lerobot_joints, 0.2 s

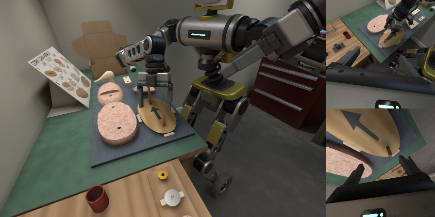R joints 70 13 -73 111 -118 97 -127, 381 46 909, 23 19 -95, -60 80 2, 99. L joints -11 72 51 127 -57 88 -30, 310 280 1092, 33 -66 -67, -92 -38 -8, 110. Torso joints 364. Base. Camera 629 454 1197, -48 -69 -54, -80 60 -6
{"right_j1.pos": 69.9, "right_j2.pos": 12.8, "right_j3.pos": -72.5, "right_j4.pos": 111.1, "right_j5.pos": -118.2, "right_j6.pos": 97.3, "right_j7.pos": -127.0, "right_grip.pos": 90, "left_j1.pos": -11.5, "left_j2.pos": 72.0, "left_j3.pos": 51.0, "left_j4.pos": 127.2, "left_j5.pos": -57.1, "left_j6.pos": 88.4, "left_j7.pos": -30.1, "left_grip.pos": 100, "t1.pos": 363.6, "forward.pos": 0.0, "left.pos": 0.0, "turn_left.pos": 0.0}

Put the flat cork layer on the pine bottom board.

{"right_j1.pos": 69.5, "right_j2.pos": 14.1, "right_j3.pos": -70.6, "right_j4.pos": 107.3, "right_j5.pos": -117.4, "right_j6.pos": 98.5, "right_j7.pos": -126.8, "right_grip.pos": 90, "left_j1.pos": -8.5, "left_j2.pos": 70.8, "left_j3.pos": 48.8, "left_j4.pos": 127.3, "left_j5.pos": -57.9, "left_j6.pos": 89.6, "left_j7.pos": -29.5, "left_grip.pos": 100, "t1.pos": 364.8, "forward.pos": -0.1, "left.pos": 0.0, "turn_left.pos": 0.0}
